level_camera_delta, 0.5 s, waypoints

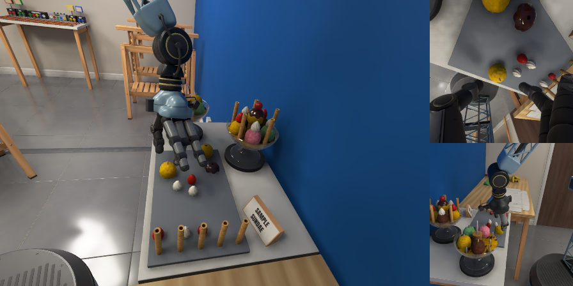R -91 371 439, 1 95 -32, 66 -25 -71, 75, tips 0 -50 176, 30 121 161, 0 48 178, -30 125 156. Camera 462, 7 59 81, 99 -12 0

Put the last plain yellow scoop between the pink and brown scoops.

R500544499500500500463t500520500i500505496m500480500r500499500
